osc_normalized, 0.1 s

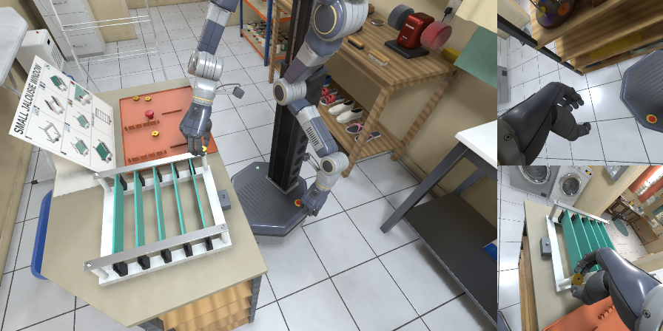R 434 72 985, 0 -1 -100, 89 45 0, 25, tips 15 26 124, 24 66 125, 6 67 125, -10 43 56, -22 42 51. L 150 349 706, -42 0 -91, -91 0 42, 38, tips 15 -20 124, 21 -73 125, 4 -74 125, -12 -74 122, -28 -76 110. Base. Camera 693 568 1547, -43 -48 -77, -75 66 1

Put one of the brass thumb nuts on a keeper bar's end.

[-0.001, 0.000, 0.018, 0.000, 0.000, 0.000, 0.47, 0.000, 0.000, 0.000, 0.000, 0.000, 0.000, 0.000, 0.000, 0.000, 0.000, 0.000, 0.000, 0.000, 0.000, 0.000, 0.000, 0.000, 0.000, 0.000, 0.000, 0.000, 0.20, 0.000, 0.000, 0.000, 0.000, 0.000, 0.000, 0.000, 0.000, 0.000, 0.000, 0.000, 0.000, 0.000, 0.000, 0.000, 0.000, 0.000, 0.000]
